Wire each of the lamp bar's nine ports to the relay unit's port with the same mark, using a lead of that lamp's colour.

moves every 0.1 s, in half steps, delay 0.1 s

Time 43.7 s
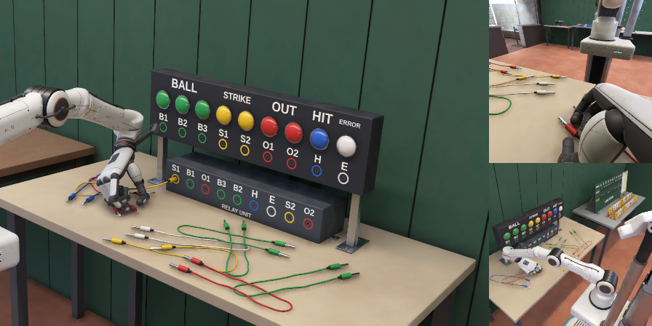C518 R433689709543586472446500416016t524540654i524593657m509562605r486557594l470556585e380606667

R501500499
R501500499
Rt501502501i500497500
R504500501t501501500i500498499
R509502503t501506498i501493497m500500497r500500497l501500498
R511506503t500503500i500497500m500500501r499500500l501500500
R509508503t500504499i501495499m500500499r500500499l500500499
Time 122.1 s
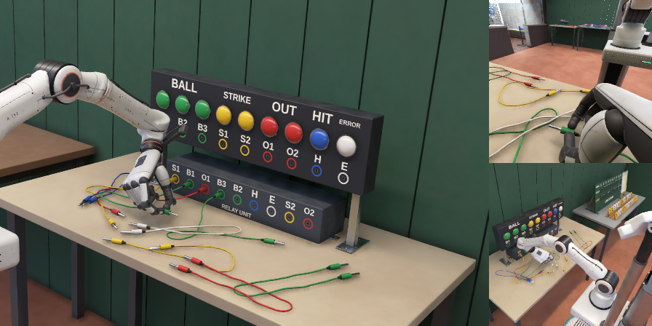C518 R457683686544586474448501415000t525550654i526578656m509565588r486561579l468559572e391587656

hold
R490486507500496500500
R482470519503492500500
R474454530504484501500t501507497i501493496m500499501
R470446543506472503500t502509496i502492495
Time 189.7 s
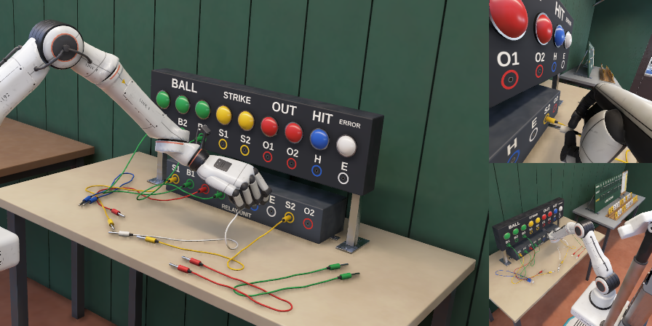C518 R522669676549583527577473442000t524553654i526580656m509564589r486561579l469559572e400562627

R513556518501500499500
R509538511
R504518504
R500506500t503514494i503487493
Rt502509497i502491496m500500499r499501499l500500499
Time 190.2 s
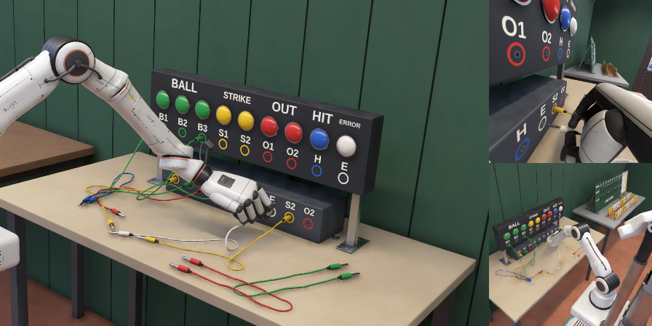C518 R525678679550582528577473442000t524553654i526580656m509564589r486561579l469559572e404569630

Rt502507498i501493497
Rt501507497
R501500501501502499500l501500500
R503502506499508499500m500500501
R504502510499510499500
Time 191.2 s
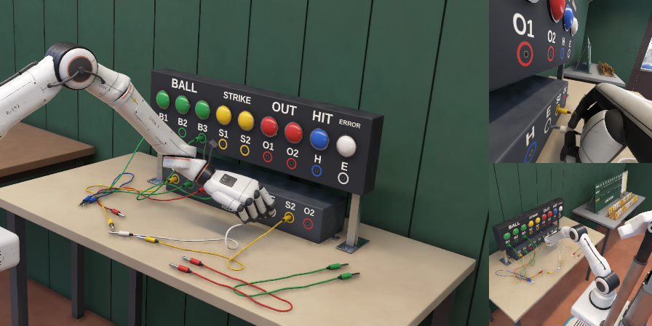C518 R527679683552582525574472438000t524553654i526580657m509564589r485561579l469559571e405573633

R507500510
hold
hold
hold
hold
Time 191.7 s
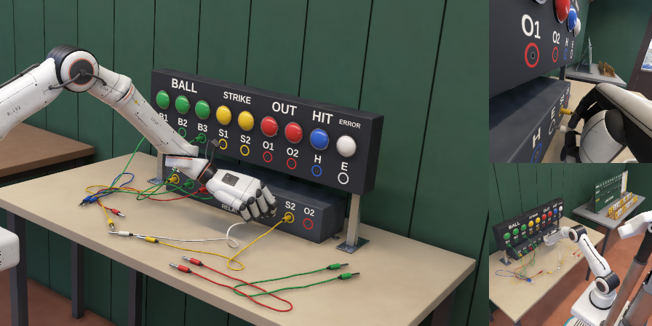C518 R528679684552582525574472438000t523553654i526580657m509564589r485561579l469559571e405574634

R506500506t502509497i501491496r500500501l501500501
R509502511t502512495i502488494
R512502517t503515493i503485492
R513502518t504517491i504483490
R513500518t505520490i504481489
R516500521t506522489i501478486
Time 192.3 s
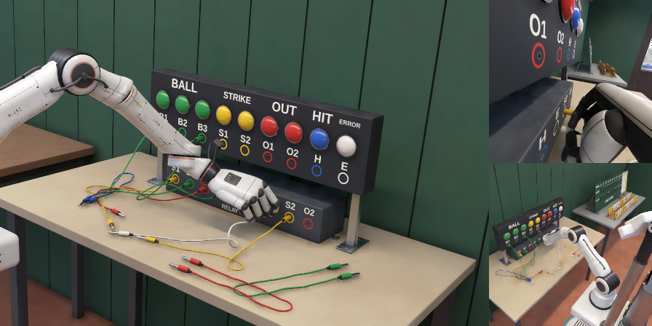C518 R530679686552582525573472438000t521553653i530580657m509564589r485561580l469559572e406577635

R513504518t507525487i498477486
R510506512t507526485i504475484
R510504510
R510502510t507526486r500500499
hold
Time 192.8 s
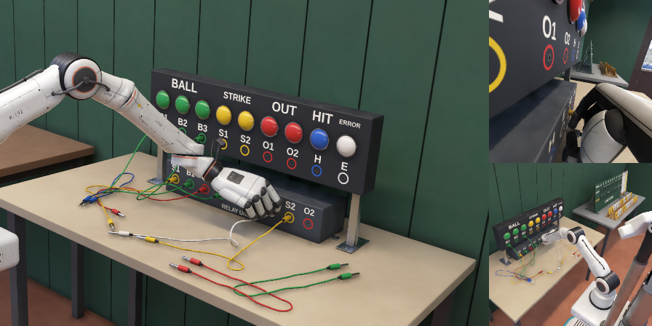C518 R532679689552582525573472438000t521553653i526580656m509564589r485561580l469559572e407579636

hold
R504502504t507523488i505478486m500499501r500500501l500500501
R501500501t505511495i502490493m500497505r500497504l501499502
R499500499t504496500i500504499m500500509r500499507l501498506
R500500497t504491502i499509500m500499509r500498508l501497507
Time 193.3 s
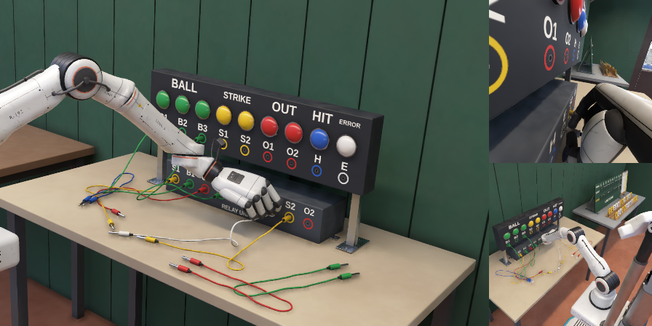C518 R532679689552582525574472438000t521553653i526580657m509563591r486560581l469559573e407579636

R498500496t503489502i499510501
R496500493t501493501m500500503r500500503
R486490486t500498500i500502500m500500503r500500503l501500502
R474480478i500499500m500500503r500500503l501500502
R461464468m500500503r500500503l501500502
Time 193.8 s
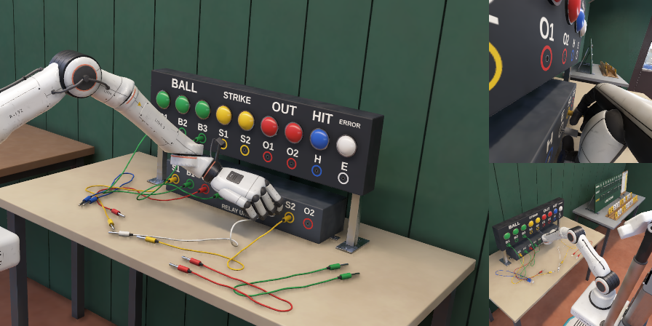C518 R531678688552582525574472438012t525543655i525591657m509562601r486559590l469556581e406577636

R458456460501504501500m500500503r500499502l500500503
R489464459513516504500m500500503r500499502
R531484458524532506500
R568496446526540508500
R582498434526540508500
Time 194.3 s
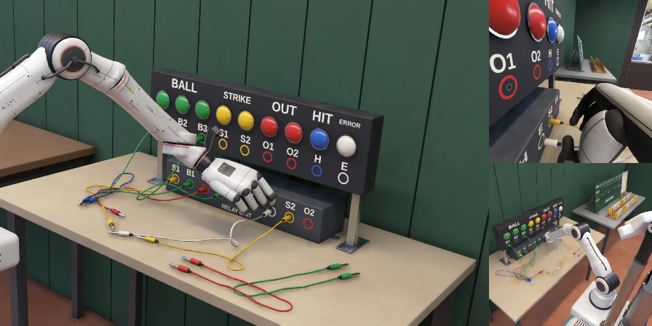C518 R529670677554580526563483424011t525543655i525590657m509562605r486557594l469556584e405570630

R587500423523536508500
R586504419517528505500
R584508414513522507500
R580514413510516507500
R574524413503506508500
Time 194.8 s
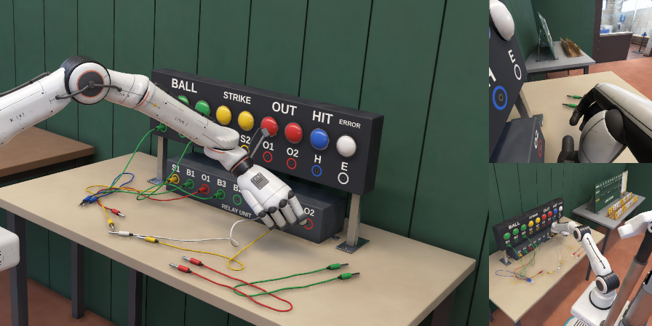C518 R551671658555579525541500409011t525543655i525590657m509562605r486557594l469556585e415580624

R567534418497498509500
R553536429493492507500
R538536442492490506500
R526528458492490503500
R518520470493492502500
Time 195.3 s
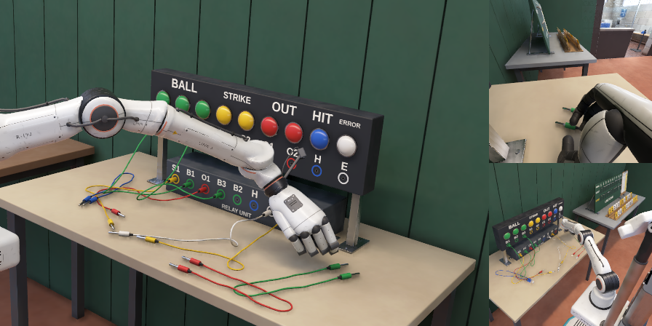C518 R567679637547585525543503410011t525543655i525590657m509562605r486557594l469556585e426597616

R508508486
R501504496
hold
hold
hold
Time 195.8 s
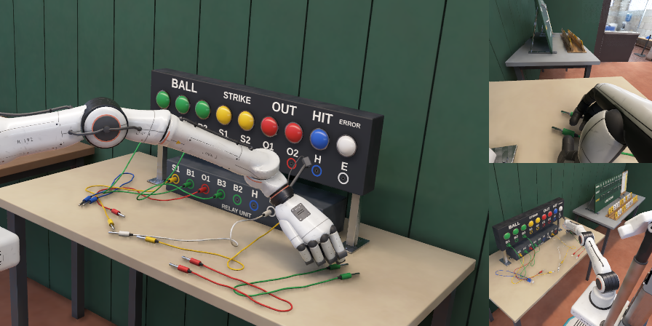C518 R570683633546586524546500411011t525543655i525590657m509562605r486557594l469556585e427600614

hold
R499498501
R497498503
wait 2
R499498499
hold
R500504494
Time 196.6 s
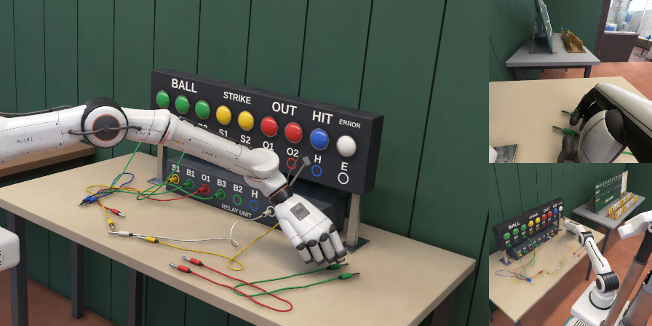C518 R569682633546586524546500411011t525543655i525590657m509562605r486557594l469556585e427600614

R501512490
R504520487
R504522490
R501522493
R498518496
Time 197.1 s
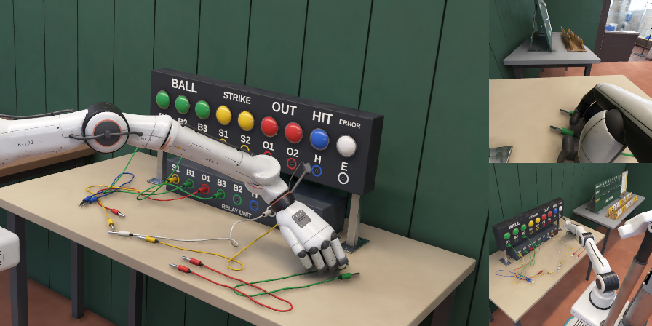C518 R570687631546586524546500411011t525543655i525590657m509562605r486557594l469556585e428603613

R499514499
R500508500
R499508499
hold
hold
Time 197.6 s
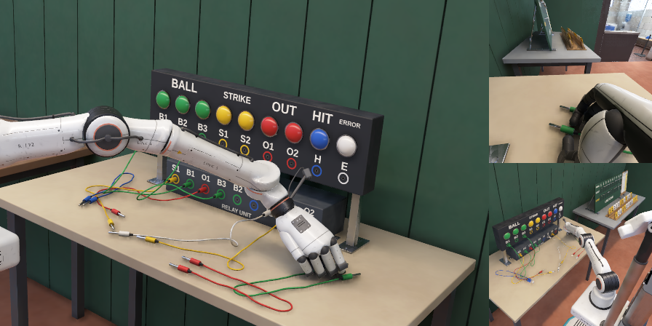C518 R570690631546586523546500411011t525543655i525589657m509562605r486557594l469556585e429605613

hold
R496500507t500502500i500498500
R492500514t500501499
R490502516t500506497i501494497m500500497r500500498l501500498
R490504516t501512496i502489495m500499495r500500496l501501496
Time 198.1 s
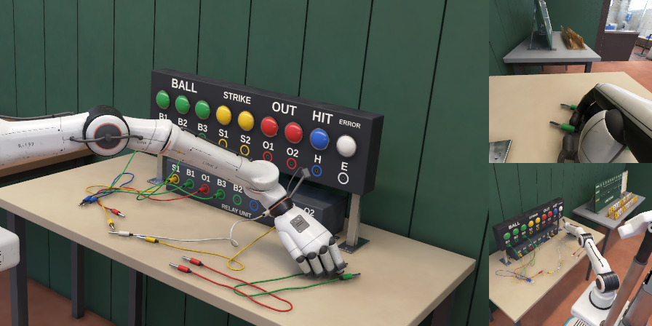C518 R570690633546586524546500411009t525545654i525588657m509562605r486557594l469556584e428605614

R492504514t501516494i502486493r500500496
R490504513i502489496m500500495r500500496l501501496
R493504507t500507498i501493498m500500495r500500496l501501497
Rt499502500i500497500r500501496l501501497
Rt499497501i499501501m500500496r500501496l500501497
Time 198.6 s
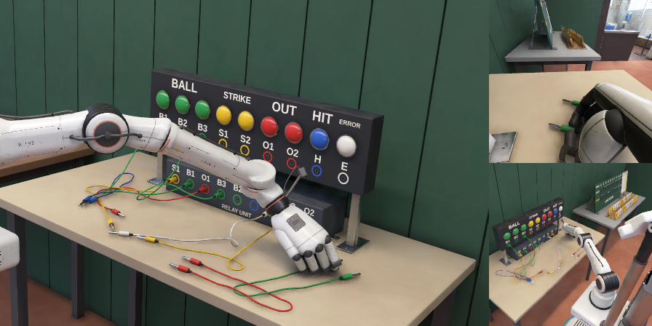C518 R568690636546585524545500411000t525553652i526581654m509561597r486557587l470558578e428604615

Rm500500496r500501496l500500497
Rt500499500i500499500m500501497r500501496l500501497
R497506500t500506498i501493497m500502499r499502498l500500499
R497508500t501513494i502487493
Rt502515493i503485492m500501499r499501499l500500499
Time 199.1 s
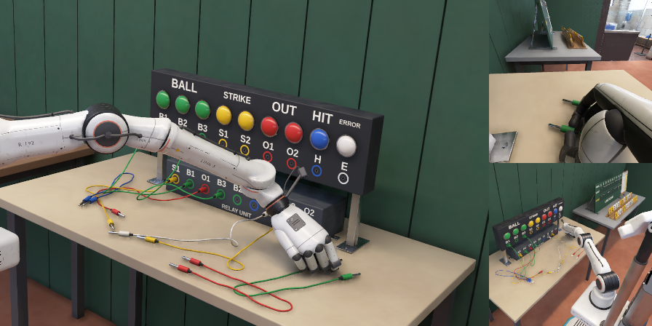C518 R568690636546586524546500411000t525552652i526581654m509562592r486559582l469559575e428604615

Rt502517493i503484492m500501498r500501498
Rm500501497l500501498
R499504499i503483492r500501498
R499498499
R499490499
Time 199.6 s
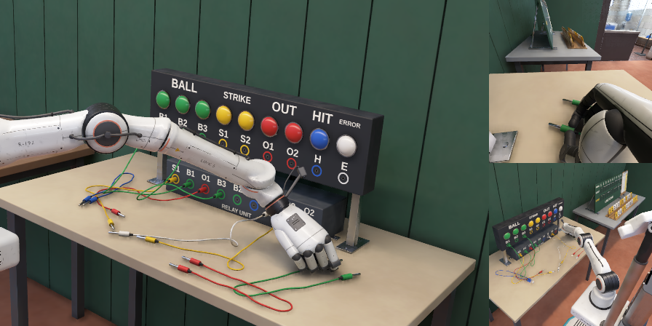C518 R568690636546586524546500411000t525553653i526580655m509564589r486561580l469559573e428604615

R499474499t501516493i503485492
R500462500t500511495i502489494m500501498r500501498l500500499
R499464499t500507496i501493496
R499476499t500506497i501494497m500500499
R499486499r499501500l501500500
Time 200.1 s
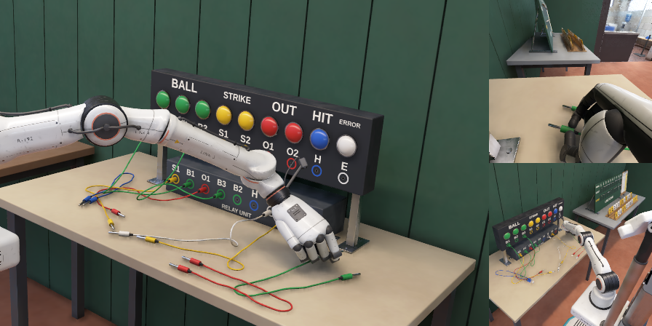C518 R568683636546586524546500411000t525552653i526580655m509565588r486561578l468560571e427599615

Rt501507497m500499501
Rt501509497i501492497r500500501
hold
R497498503
R489490512504502501500
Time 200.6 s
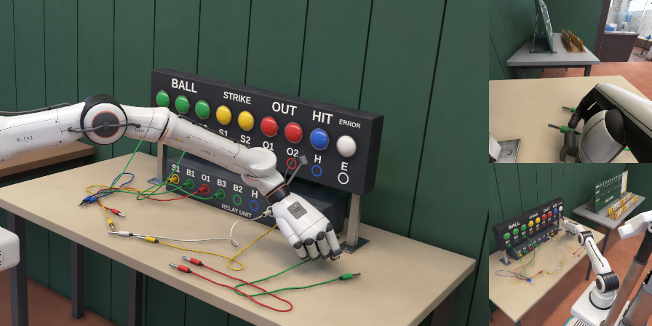C518 R568682636546586524546500411000t525553654i526580656m509564588r486561579l469560572e427598615

R479482522509504503500
R467468535511508503500t501509496i502490495
R453464546516508504500t501510495
R439458558517506505500t501512494i502489494
R428460564517504508500t502514493i503487493
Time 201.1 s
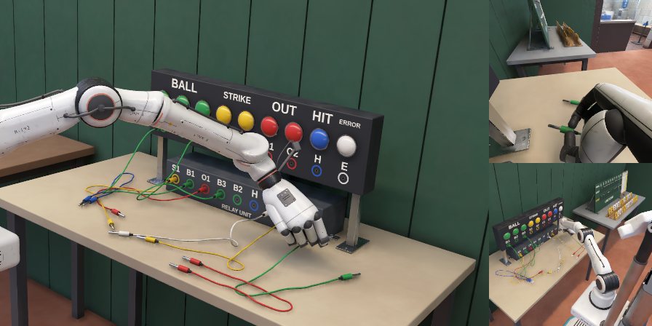C518 R559676645546584530541511409000t524553654i526580656m509564588r486561579l469560572e423589617

R420466570516498510500t502516492i503485491
R417474570512494511500t502517491i503483490
R415478569509492511500t503519490i503481489
R413482569510490510500
R411486567510488510500
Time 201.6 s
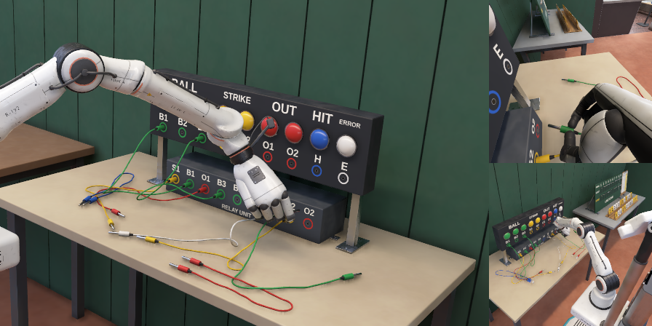C518 R537668665539582542542525413000t525553654i528580656m509564588r486561579l469560572e412571621

R410488566510486510500
R411490564509484508500
R411492564507480507500
R410496566503472506500
R411502564499466504500
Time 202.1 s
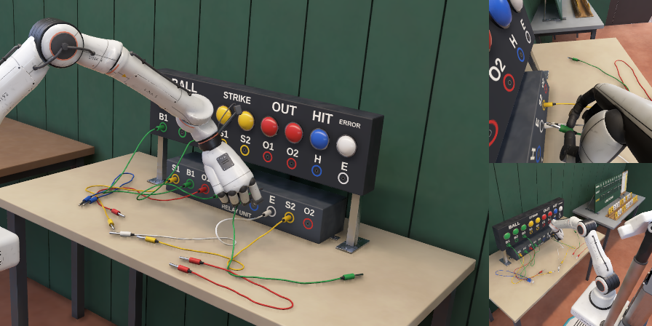C518 R513665684527581553553533422000t524553654i530579656m509564588r486561579l469560572e399558622

R422512559493460499500
R439524550490460496500
R473542535493474496500
R501556525t504520489
R512554517
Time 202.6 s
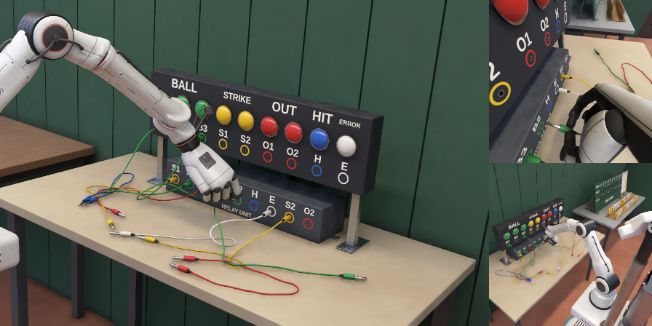C518 R498674698513584552574527438000t524553654i530580656m509564588r486561579l469560572e395557627

R509536511501500501500
R504516504
Rt505518490i500483489
Rt504514493i499487492m500501499r499501499
R499500499t503509496i499491495r499501498l500501499
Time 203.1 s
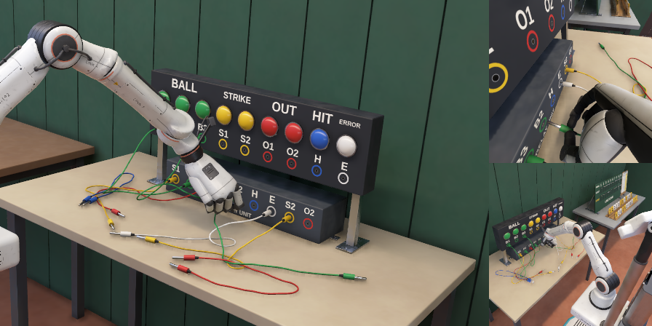C518 R499678699513584553573528438000t525553654i526580656m509564588r486561579l469560572e397560628

Ri501492496r500501499
Rt502509496l501500500
Rm500499501r500500501l501499501
R500502497
hold
hold
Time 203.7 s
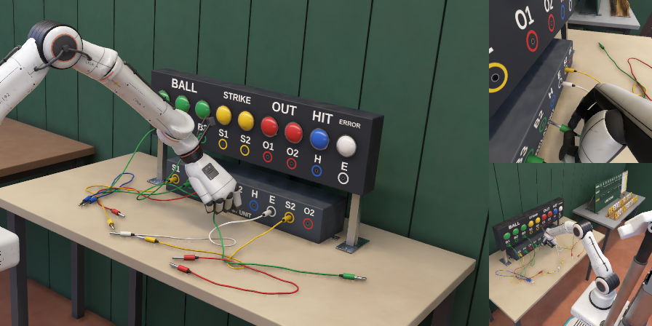C518 R499679699513584553573528438000t526552654i526580656m509564588r486562579l468560572e397560628

R500498500
hold
R500502503499494501500
R499510507496484502500
R502512510496482502500
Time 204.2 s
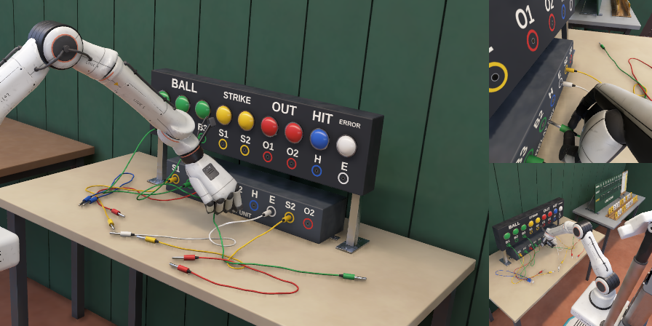C518 R499679699512584553574528439000t526552654i526580656m509564588r486562579l468560572e397561629

R504506510
R504500507
R503500506
R504500504
R504500504
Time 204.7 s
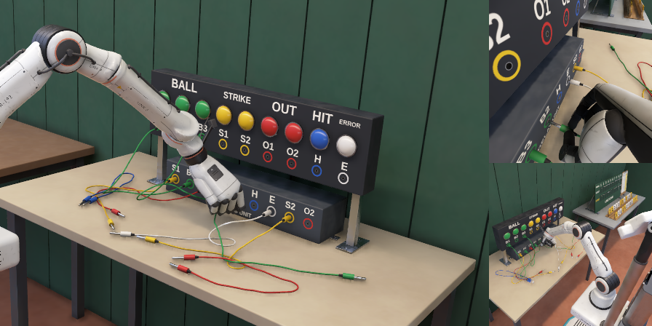C518 R500681702507585552579527445000t526552654i526580656m509564588r486562579l468560572e399563629

R503498503
R501496501
R501494501
R504492501
R504492501
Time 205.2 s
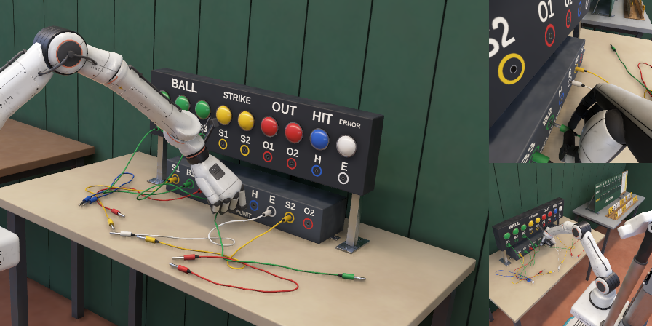C518 R501680703507585552579527445000t526552654i526580656m509564588r486562579l468560572e399564630

R506492503
R504494504
hold
hold
R503500506t501512494i502489493m500500501r500499500l501500501
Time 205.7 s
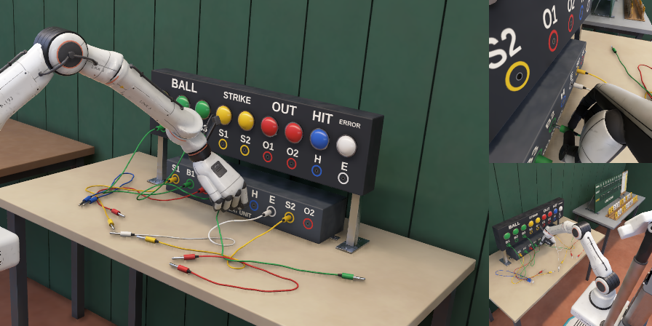C518 R502679704507585552579527445000t526552655i526580657m509564588r486562579l468560572e400564630

R509502511t502518491i504483490
R512502517t503521489i504481488
R513500521t504523487i502477485
R512500522t506526484i498476483
R510504518i503476484
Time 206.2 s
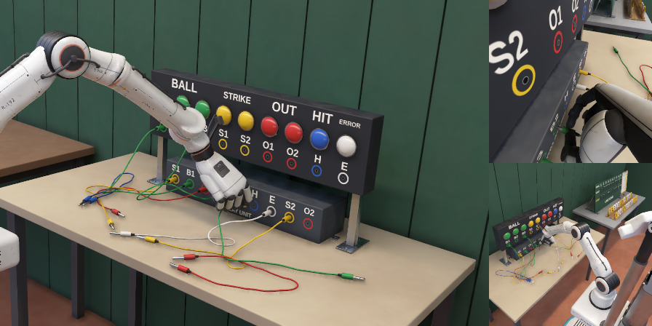C518 R505679706507585552578528444000t523552655i528580656m509564589r486561579l469560572e401567631

R512500517t506526485
R512500520t505525485i505477485
hold
R507498513
R507498510
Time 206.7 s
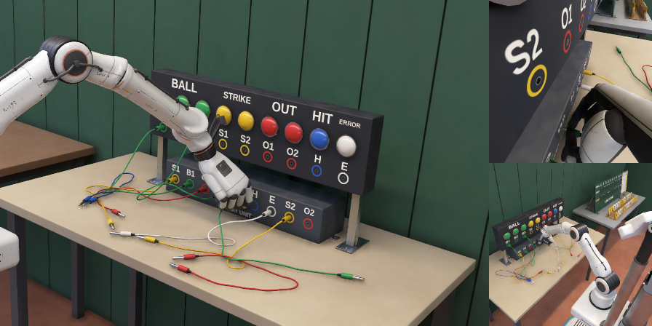C518 R506679708507585552578528444000t522553653i526580656m509564589r486561579l469560572e402569633

hold
hold
R503498506t505519490i504482489
R502500504t501507497i501493497
R501500501t500499500i500501500
R500500500t500498500
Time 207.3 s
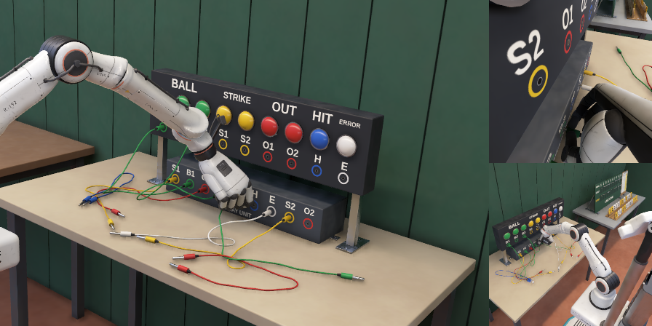C518 R506679709507585552578527444000t522553653i526580656m509564589r486561579l469560572e402569633

R497502497i500502500
R494504494t501498500i500502500
R490506488t500496500i499504500
R485506481t500496500i499504500
R482504478i500502500
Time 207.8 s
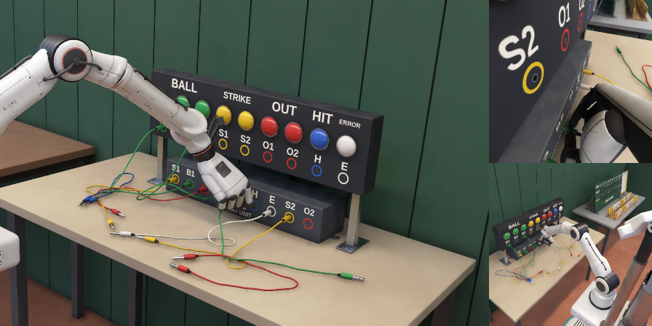C518 R505680707507585552579527445004t522548653i525584656m509564589r486561579l469560572e402568632

R485500481t501500500i500501500m500499504r500499502l500499502
R491502489t501500501m500498509r500495505l501497507
Rt502500501i500501500m500498510r500497508l501498505
R499500499m499500509r500499505l502497505
Rm499500507r500500503l501498504
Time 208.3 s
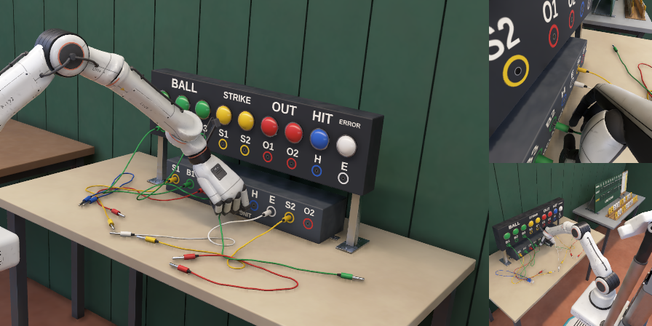C518 R502680704507585552579527445006t524547654i525587656m509561599r486557586l469557578e400565630

Rt500503500i500498500m500500505r500500507l501499506
R500500500t500505500i500495500m500500503
R501500501
Rt500503500i500495500
Rt500498500i500495500
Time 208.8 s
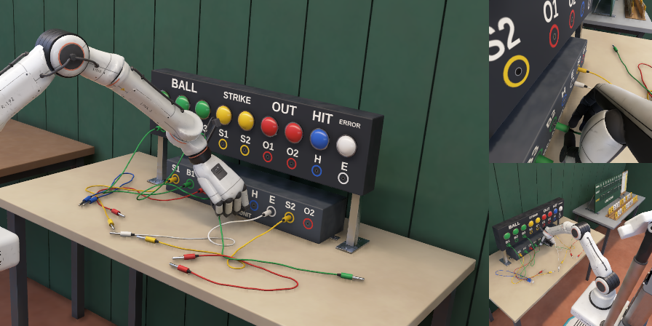C518 R503680704507585552579527445000t524551654i525583657m509561605r486557594l470555585e400565631

Ri500495500
Rt500499500i500499500
Rt501508497i501493496m500501498r500500498l500500498
Rt502514494i503488493m500500495r500500496l501500496
Rr500500496
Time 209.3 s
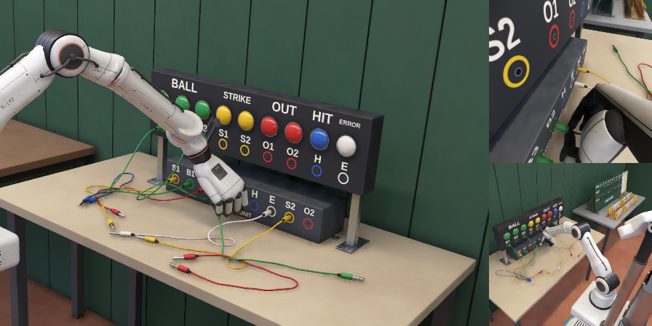C518 R503681704507585552579527445000t524552654i526579656m509562604r486557592l470555584e400565630

Rm500500495r500500496l501501496
R502498504t502513494i502487493m500500496r500500496l501501496
R504498507t502516493i502484491m500500496r500501496
R507498513t503519491i503482489m500500496r500501496l500501497
R510498515t504521489i503479487m500500496r500501496l500501497
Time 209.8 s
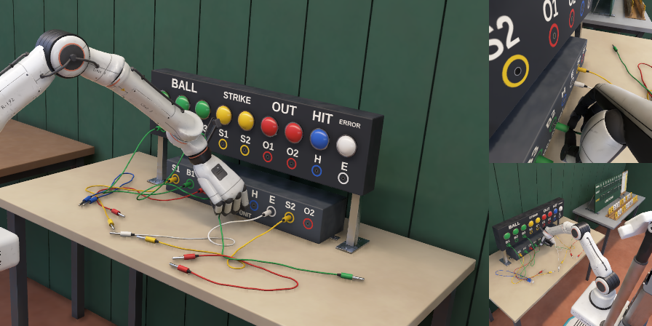C518 R503681704507585552578528444000t523554653i526578655m509562595r486558585l470557577e401566631

R512498517t505523487i505478486m500500496r499501496l500501497
R510498518t505525487i505477486m500501496r499501497l500501497
R510498518r499502498
R510496515m500502498r500502498l500501498
R510498515
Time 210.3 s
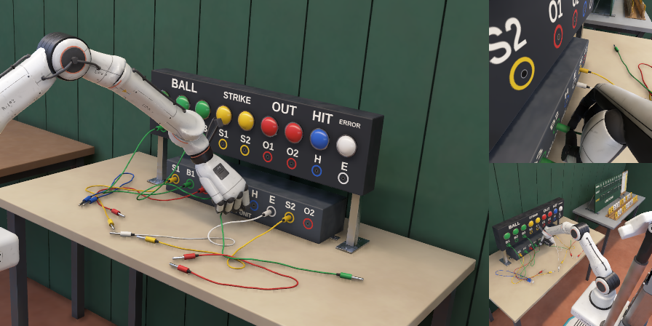C518 R504681706507585552578528444000t522554653i526577655m509564589r486560580l469559572e401567632

Rm500501499r500502499
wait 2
R512498520
R513498521
R515498522
hold
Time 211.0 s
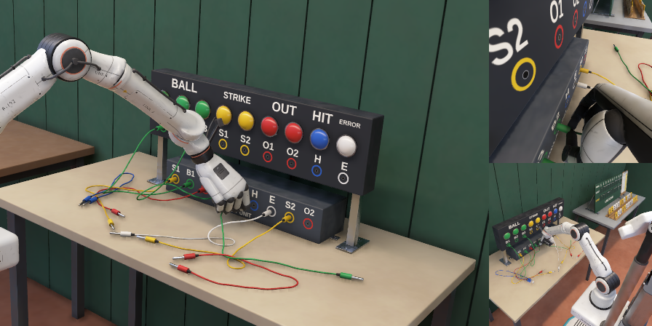C518 R504681706507585552578528443000t521554653i526578655m509564589r486561580l469559572e401568632

R513498521
R515500519
R513500518
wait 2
R506500511t509521490i504481488m500500501r500500501l500500501
R503500506t507505497i501496496m500500503r500498506l501498505
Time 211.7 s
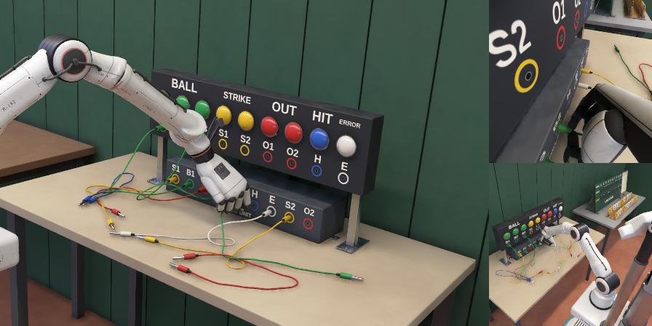C518 R505681707508585552578528444000t518554652i526578655m509564589r486561580l469559572e402568632

R502500504t504487502i498515501m500499508r500496512l501497509
R501500501t503481504i497521502m500498509r500498507l501498506
R500498500t504481504i497522502
R496500493i499510501m500500508r500500503l500500502
R490490482t501497499i500502500m500500507r500499504
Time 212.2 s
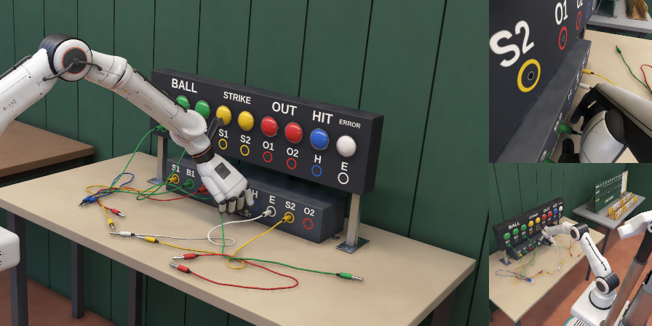C518 R505681707507585552579527445026t523534656i523600656m509562599r486558589l470556580e402568632

R484478468t500501499i500498500r500500503l500500502
R479460452r500500502l501500502
R479448441499498501500l501500502
R488450437493494510500
R498460435488492519500l500500501
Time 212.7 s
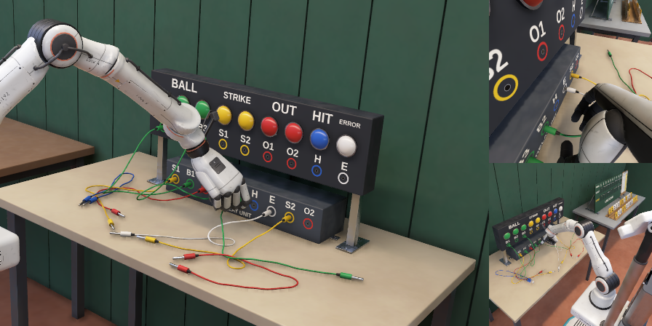C518 R501673697507585552579527445025t524534655i523599656m509562605r486558594l470556583e397558625

R504470438488484522500
R503478439489478523500
R500484442494472524500
R496490446495466523500
R492498451498462520500
